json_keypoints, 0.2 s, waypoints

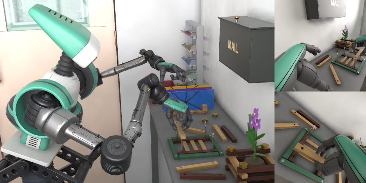R 556 4 91, 5 2 -100, 98 17 5, 14, tips 16 33 124, 23 62 125, 6 63 125, -10 43 56, -22 42 51. L 524 318 178, 10 -70 -70, -85 30 -42, 96, tips 15 12 123, 24 -105 124, 6 -106 125, -10 -40 66, -21 -39 60. Base. Camera 552 -1305 641, -11 95 -29, 99 10 -4
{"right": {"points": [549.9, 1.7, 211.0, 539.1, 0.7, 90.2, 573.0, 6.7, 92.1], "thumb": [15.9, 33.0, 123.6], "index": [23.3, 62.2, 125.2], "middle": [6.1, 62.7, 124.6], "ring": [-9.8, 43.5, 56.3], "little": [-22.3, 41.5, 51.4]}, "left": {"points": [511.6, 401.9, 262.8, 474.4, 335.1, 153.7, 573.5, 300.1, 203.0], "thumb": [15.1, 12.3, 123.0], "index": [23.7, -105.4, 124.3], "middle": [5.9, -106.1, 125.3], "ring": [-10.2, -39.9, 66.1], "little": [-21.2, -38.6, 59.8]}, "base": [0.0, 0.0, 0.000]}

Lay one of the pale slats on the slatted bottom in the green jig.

{"right": {"points": [548.8, 1.7, 170.2, 545.8, 2.1, 49.8, 566.1, 5.7, 51.1], "thumb": [15.9, 40.0, 121.6], "index": [23.6, 60.0, 124.6], "middle": [6.0, 60.5, 123.7], "ring": [-9.9, 42.8, 56.0], "little": [-21.4, 40.8, 52.1]}, "left": {"points": [511.0, 401.5, 263.3, 474.2, 335.2, 153.7, 573.6, 300.7, 202.6], "thumb": [15.0, 12.0, 123.1], "middle": [5.5, -106.2, 125.3], "ring": [-10.2, -39.9, 66.6], "little": [-20.9, -38.6, 59.5]}}
